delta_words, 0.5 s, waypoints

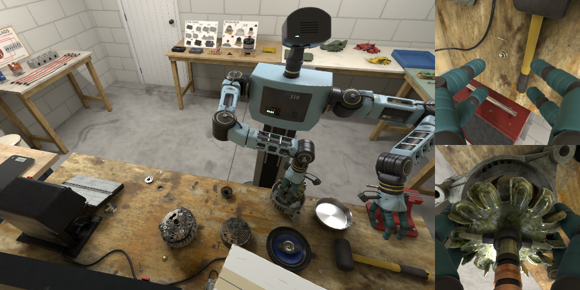R 294 756 515, 0 100 0, -68 0 -74, 95, tips 20 -55 131, 19 55 132, -19 56 132, -19 -56 132. L 532 684 300, 4 85 -53, 12 52 84, 47, tips 19 32 131, 19 -31 131, -19 -31 131, -19 31 131. Base. Camera 885, -2 69 72, 100 3 0

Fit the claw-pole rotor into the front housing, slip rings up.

R right 1 down 19 tipaway 0 close 15t499527501i500460499m500457498r500542499 L up 1 away 1 tipaway 0i500500500m500500500r500500500 B500500500
